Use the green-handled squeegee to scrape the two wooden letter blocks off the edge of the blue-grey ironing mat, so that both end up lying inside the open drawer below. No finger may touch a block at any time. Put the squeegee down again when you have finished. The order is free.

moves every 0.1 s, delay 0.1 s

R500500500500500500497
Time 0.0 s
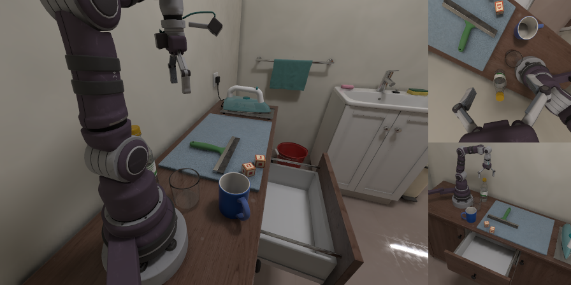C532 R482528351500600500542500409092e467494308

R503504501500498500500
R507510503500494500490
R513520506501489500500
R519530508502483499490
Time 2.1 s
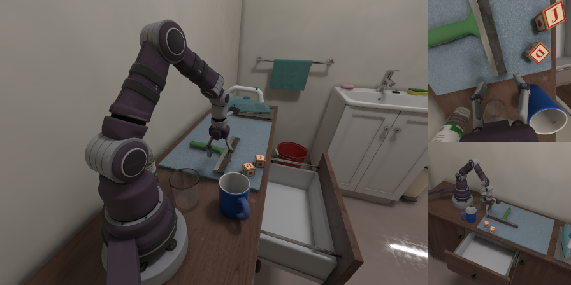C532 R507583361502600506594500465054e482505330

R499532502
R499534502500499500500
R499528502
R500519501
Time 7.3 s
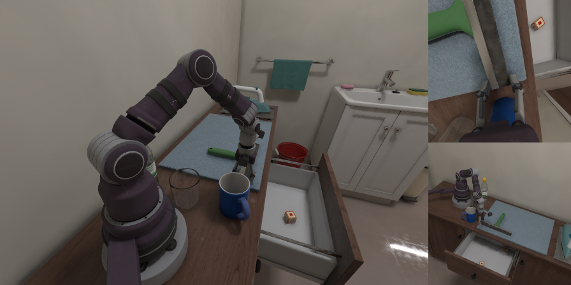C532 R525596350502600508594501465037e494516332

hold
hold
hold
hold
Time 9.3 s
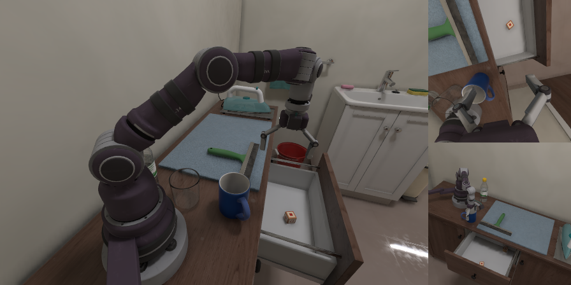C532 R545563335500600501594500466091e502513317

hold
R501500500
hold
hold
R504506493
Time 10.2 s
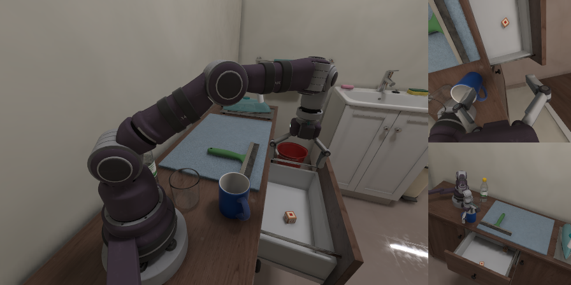C532 R550567329500600500594500466092e505517314

R525534462
R521529469
R516521477
R509512487
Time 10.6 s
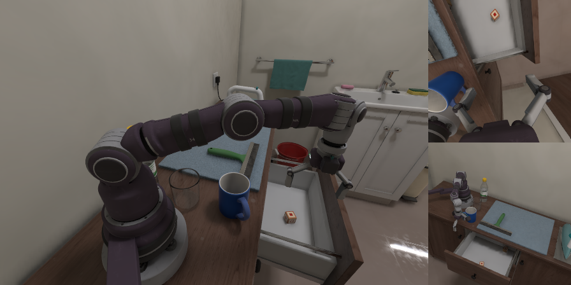C532 R558578316499600500594501466091e512531307

hold
hold
hold
hold
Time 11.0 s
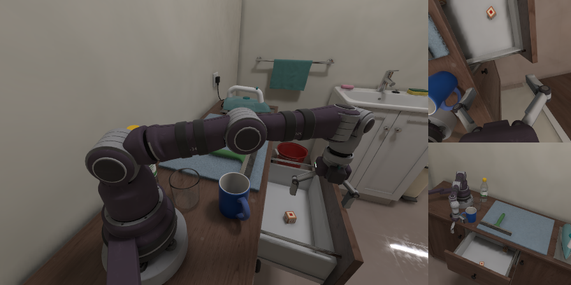C532 R559580315500600500594500466092e513533307

R500500500
hold
hold
hold
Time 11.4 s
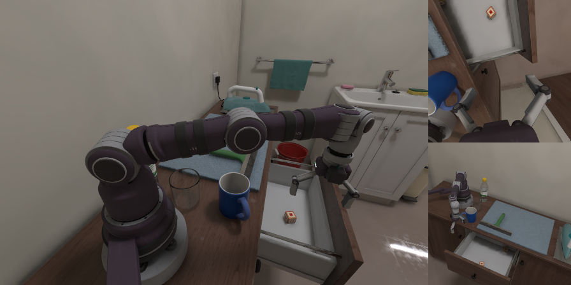C532 R559580315500600500594500466092e513533307

hold
hold
hold
hold
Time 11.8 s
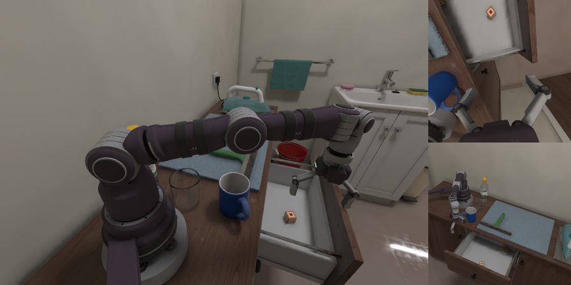C532 R559580315500600500594500466092e513533307

done
